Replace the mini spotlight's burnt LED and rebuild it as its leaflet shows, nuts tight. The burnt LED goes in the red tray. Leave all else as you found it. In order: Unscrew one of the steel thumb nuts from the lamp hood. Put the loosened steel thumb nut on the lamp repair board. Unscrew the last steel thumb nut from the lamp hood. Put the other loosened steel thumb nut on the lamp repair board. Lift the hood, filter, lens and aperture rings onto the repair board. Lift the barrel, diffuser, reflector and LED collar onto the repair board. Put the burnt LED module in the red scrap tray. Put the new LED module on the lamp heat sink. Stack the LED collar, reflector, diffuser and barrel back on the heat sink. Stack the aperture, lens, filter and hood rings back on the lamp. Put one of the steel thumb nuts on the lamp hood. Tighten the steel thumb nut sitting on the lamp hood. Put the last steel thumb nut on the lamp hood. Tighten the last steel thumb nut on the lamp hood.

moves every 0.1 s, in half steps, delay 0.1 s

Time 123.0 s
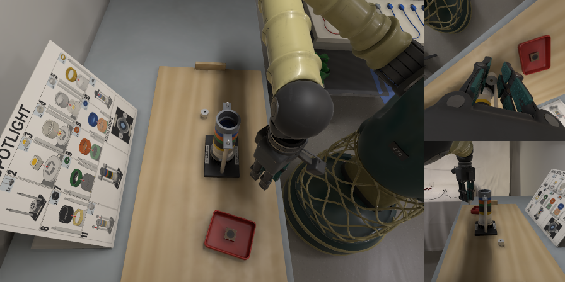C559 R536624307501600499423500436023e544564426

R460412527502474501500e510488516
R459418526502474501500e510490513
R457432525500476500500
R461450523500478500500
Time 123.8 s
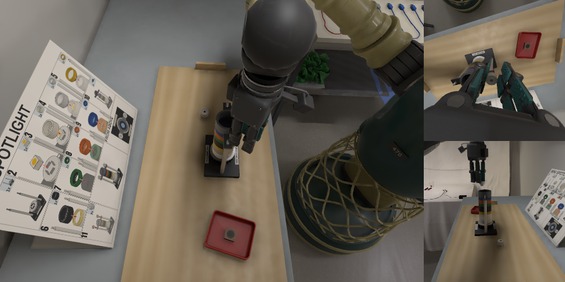C559 R521602316500600500448500414023e547562432

hold
hold
hold
hold
R501500498
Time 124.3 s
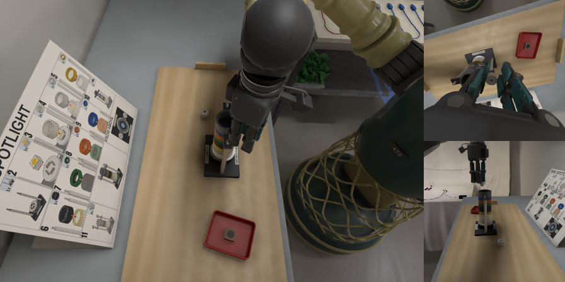C559 R521602316500600500448500414023e547562432

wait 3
R499500502
R496502502
R492502504
R492504504
R495504503
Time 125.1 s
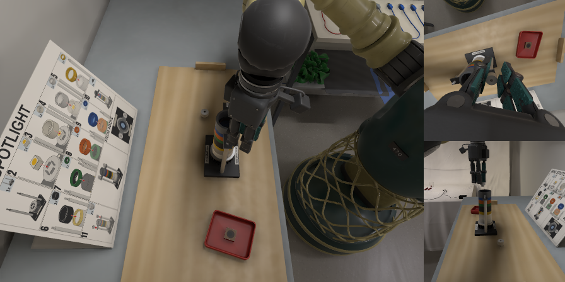C559 R520603316500600500448500415023e547562432

R495506503
R495506503
R498508503
R500508500
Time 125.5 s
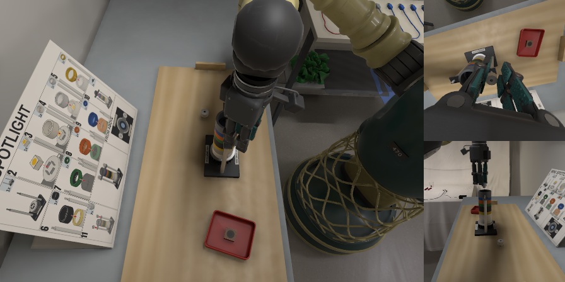C559 R519604317500600500448500415023e546563433

R501506498
R501504498
R500504500e494508501
R500506500
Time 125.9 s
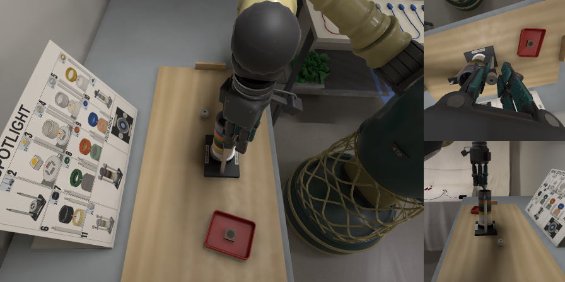C559 R519606317500600500448500414023e546564433

R500508500
R501510498
R501510498
R500508500
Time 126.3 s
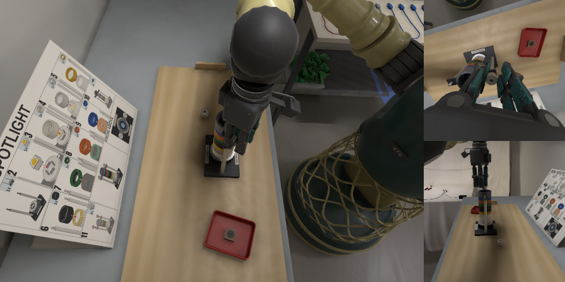C559 R519607317500600500448500414023e545565434

hold
R501500498
hold
hold
R498500493500544500500
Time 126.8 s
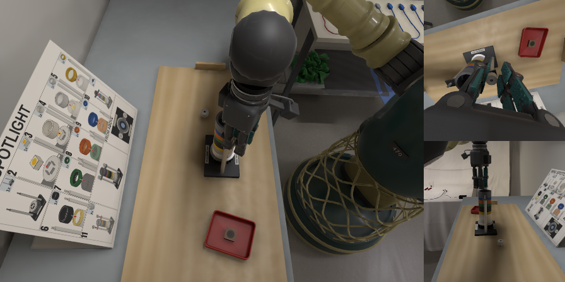C559 R519609317500600500448500415023e545565434

R492502488500588500500e511476486
R487502487500604500500e512474484
R485502490500608500500e514470486
R484502495500610500500e517468488
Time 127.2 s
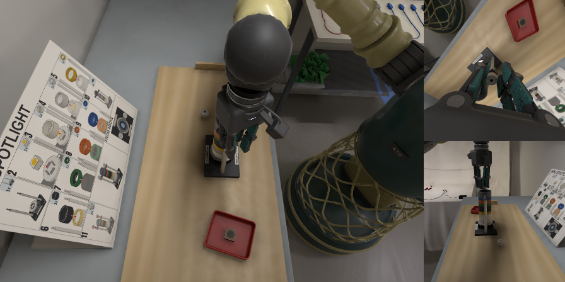C559 R516609315500600500408500461023e547561432

R483502499500612500500e519468489
R483502502498612499500e519468492
R485502506498610499500e522466495
R487502510501610498500e524464496
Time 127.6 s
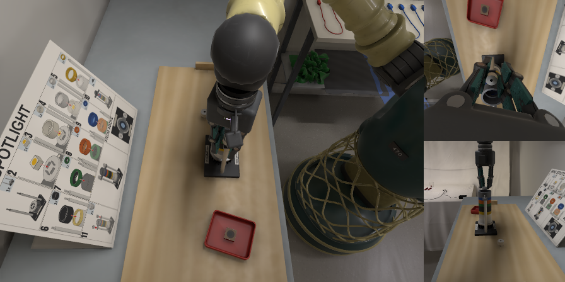C559 R512609316500600499410500543023e551554429

R490502512501606498507e524466496
R495500509500568500500e517478498
R502502501500520500510
R508502493500464500506
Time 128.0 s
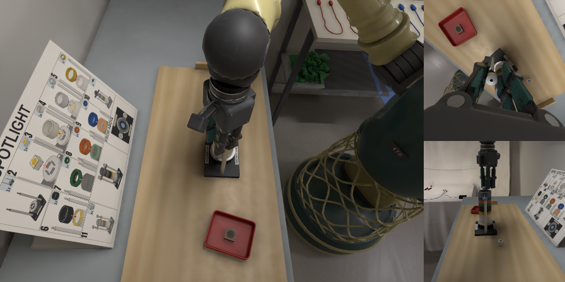C559 R510609318500600500450500587027e556547429

R510500488500416500500e480526499
R512500489502394501500e473536502
R515500491502390501500e473536504
R519498495500390500500e478534508
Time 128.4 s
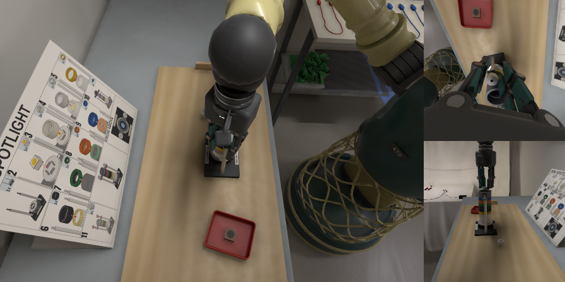C559 R512609315500600500409500541030e552552429

R521500496500392500500e480534509
R519500502500392500500e481534511
R516500505500392500500e484532513
R518500509500392500500e485534516
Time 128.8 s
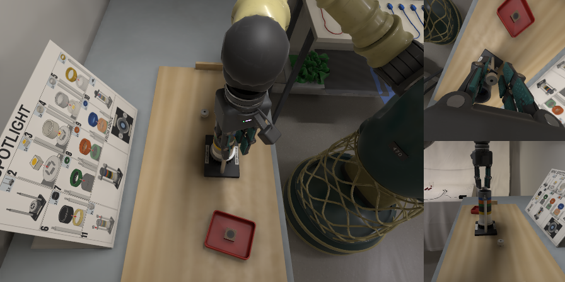C559 R516609315500600500408500460030e548559431

R515500510500396500497e486532517
R507500508500432500500e491522511
R503500502500478500488
R499500494500530500500
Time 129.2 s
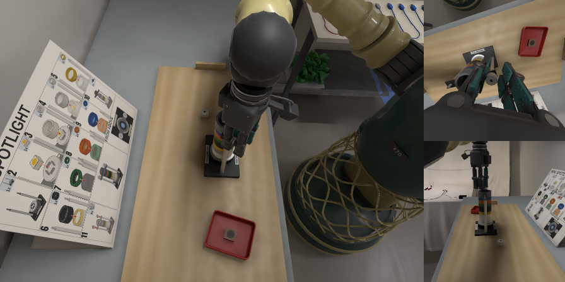C559 R519609317500600500448500415024e545566434

R492500488500578500500e510476488
R487500487501602498500e512470484
R485500490501608498493e515468484
R484500495500610500504e517466488
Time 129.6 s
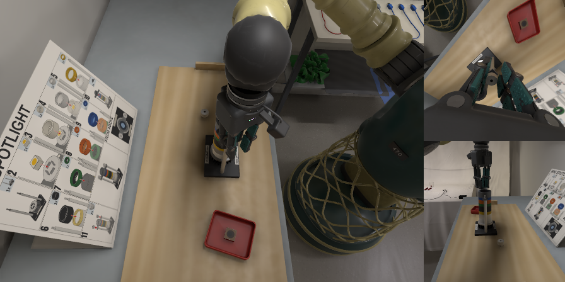C559 R516609315500600500409500458024e547561432

R484500497500610500500e519466489
R483500502500610500500e520466491
R485500506500608500500e522466495
R487500510500608500500e524466496
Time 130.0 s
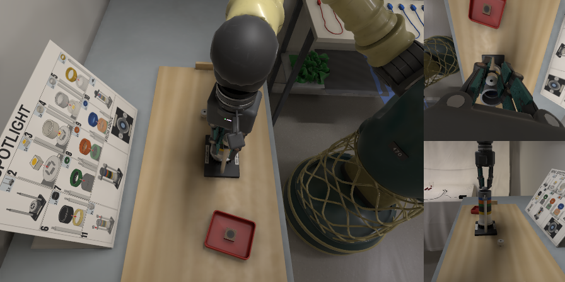C559 R512609315500600500408500540024e551554429

R490500512501608498507e527464496
R495500509501578498500e518474497
R499498504502532501510
R505498494502474501506
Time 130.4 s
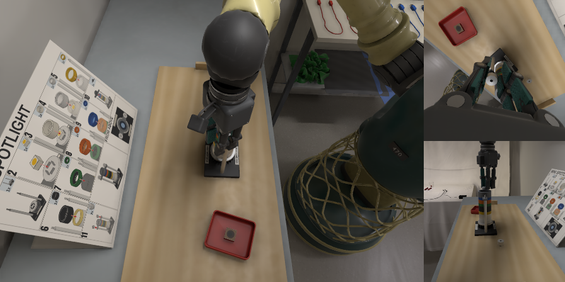C559 R510609318500600500451500587027e556548429

R510500488500422500500e480526499
R513502487500396500500e473538504
R515502491500390500500e475538506
R519498495500390500500e478534505
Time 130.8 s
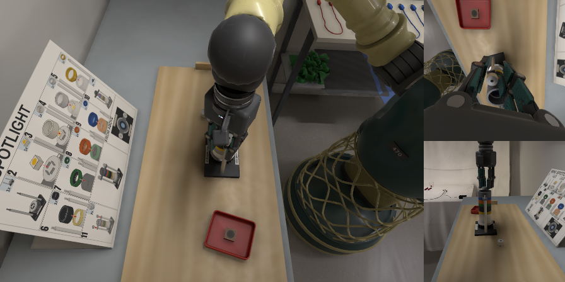C559 R512609315500600500411500545030e553552429

R521500496500390500500e480534509
R519500502499390502500e481534511
R516500505499392502500e482534513
R517500508500392500500e483534512
